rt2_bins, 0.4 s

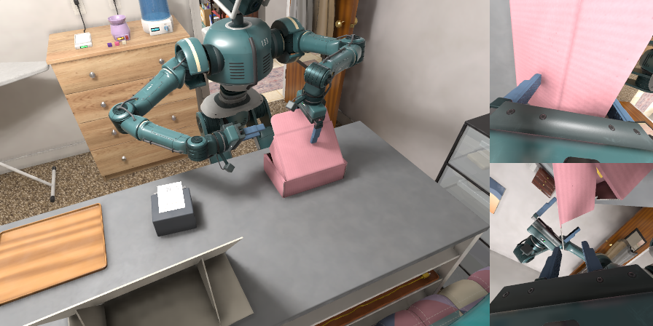R 430 -141 195, -2 100 -6, -58 -6 -81, 39. L 462 22 169, -17 2 -99, -98 11 17, 110. Base. Camera 1166 -550 805, -67 33 -66, 46 89 -3

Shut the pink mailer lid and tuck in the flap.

0 133 128 134 169 155 140 164 128 128 128 128 128 128 0 128 128 128
